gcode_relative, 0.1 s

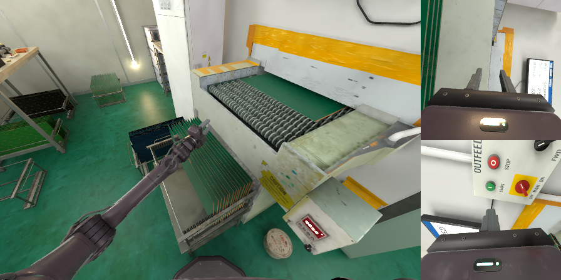R 449 -709 1333, 68 -73 6, -14 -20 -97, 0. L 702 -8 869, 82 -57 6, -3 6 100, 40. Base. Head -2 44. Camera 136 -6 1318, 71 -2 -70, -3 -100 0

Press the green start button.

T1 G91 G1 X0.2 Y-19.1 Z2.5 A1.1 B-0.8 C-1.3 S0.0
